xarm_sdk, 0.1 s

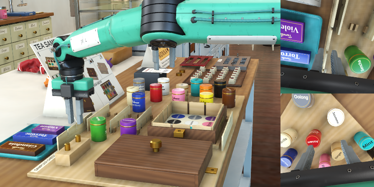R 643 -314 137, 0 1 -100, -61 -79 0, 61. L 789 136 63, 0 -1 -100, -100 -1 0, 18. Base. Camera 231 1196 451, 31 -92 -26, -95 -31 -3
right.set_servo_cartesian([642.8, -313.8, 136.8, -179.9, 0.4, -37.7])
right.set_gripper_position(475)
left.set_servo_cartesian([789.4, 135.5, 63.2, 179.9, -0.3, -89.6])
left.set_gripper_position(135)
base.move(0.0, 0.0, 0.0)

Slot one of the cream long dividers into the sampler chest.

right.set_servo_cartesian([642.7, -314.0, 137.2, -179.9, 0.4, -37.7])
left.set_servo_cartesian([789.6, 135.0, 46.2, 180.1, -0.4, -89.6])
base.move(0.1, 0.2, 0.0)
